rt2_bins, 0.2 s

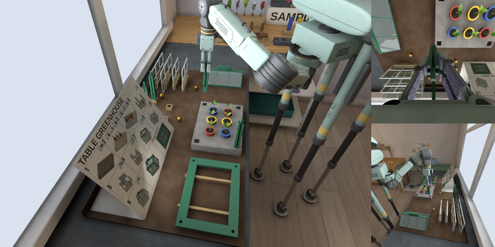R 573 -173 232, 2 -1 -100, 50 87 0, 19. Base. Camera 939 649 750, -22 -69 -69, -94 33 -2

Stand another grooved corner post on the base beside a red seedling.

0 97 148 125 128 128 128 254 128 128 128
